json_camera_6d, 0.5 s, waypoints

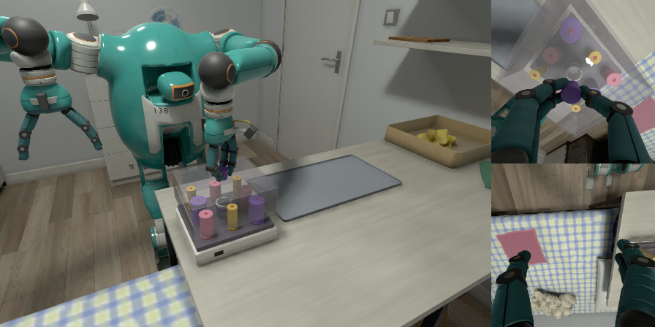R -421 -36 659, 0 89 46, 91 -19 38, 126, tips 0 -75 146, 12 74 147, -12 74 147. L -55 20 680, 0 85 52, -39 48 -78, 13, tips 0 15 145, 12 -14 146, -12 -15 146. Base. Camera 1310, 0 -89 -46
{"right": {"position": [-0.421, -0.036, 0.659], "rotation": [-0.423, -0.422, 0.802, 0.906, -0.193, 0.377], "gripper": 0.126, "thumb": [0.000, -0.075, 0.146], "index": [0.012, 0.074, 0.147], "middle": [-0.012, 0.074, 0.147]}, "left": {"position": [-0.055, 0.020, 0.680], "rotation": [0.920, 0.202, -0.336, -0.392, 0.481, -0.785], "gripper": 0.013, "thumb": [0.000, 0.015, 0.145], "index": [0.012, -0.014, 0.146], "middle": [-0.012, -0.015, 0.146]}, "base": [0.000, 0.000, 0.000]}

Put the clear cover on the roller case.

{"right": {"position": [-0.421, -0.037, 0.659], "rotation": [-0.423, -0.422, 0.802, 0.906, -0.193, 0.377], "gripper": 0.126, "thumb": [0.000, -0.075, 0.146], "index": [0.012, 0.074, 0.147], "middle": [-0.012, 0.074, 0.147]}, "left": {"position": [-0.055, 0.048, 0.696], "rotation": [0.920, 0.200, -0.337, -0.392, 0.479, -0.786], "gripper": 0.000, "thumb": [0.000, -0.006, 0.135], "index": [0.012, 0.001, 0.140], "middle": [-0.012, 0.004, 0.139]}, "base": [0.000, 0.000, 0.000]}
